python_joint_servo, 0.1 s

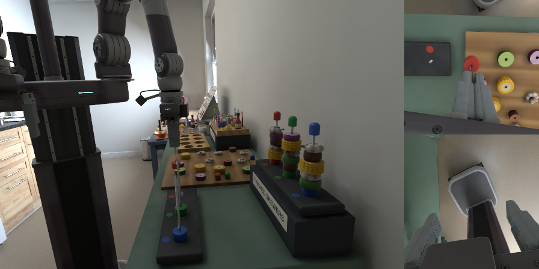R joints -17 9 31 125 0 15 32, 309 -114 231, 0 0 -100, -26 -97 0, 94. L joints 14 15 54 97 -1 14 37, 348 264 148, -1 0 -100, -77 64 1, 4. Torso joints 888. Base. Camera 921 -23 317, -81 55 -23, 57 82 -4
right.servo_j([-0.291, 0.162, 0.540, 2.175, 0.000, 0.265, 0.552])
right.gripper.move(0.094)
left.servo_j([0.252, 0.267, 0.946, 1.695, -0.020, 0.240, 0.643])
left.gripper.move(0.004)
torso.move(0.888)
base.move(0.000, 0.000, 0.000)

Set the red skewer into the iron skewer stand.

right.servo_j([-0.290, 0.162, 0.539, 2.174, 0.001, 0.265, 0.551])
left.servo_j([0.221, 0.280, 0.917, 1.669, -0.018, 0.285, 1.120])
left.gripper.move(0.000)
